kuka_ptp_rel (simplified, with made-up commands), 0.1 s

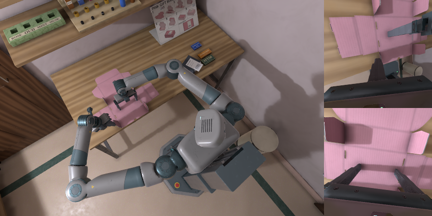R joints 94 -7 -95 70 -84 86 -99, 600 170 15, 0 0 -100, -7 -100 0, 128. L joints 85 70 -80 111 -71 81 -143, 516 333 50, -3 -40 -92, -5 -91 40, 0. Torso joints 532. Base. Camera 41 302 1205, 30 -24 -92, -61 -79 1

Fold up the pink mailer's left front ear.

R: GRIP(128.0)
L: PTP_REL {A1 -0.07, A2 -0.09, A3 0.10, A4 0.07, A5 -0.05, A6 -0.01, A7 0.16}
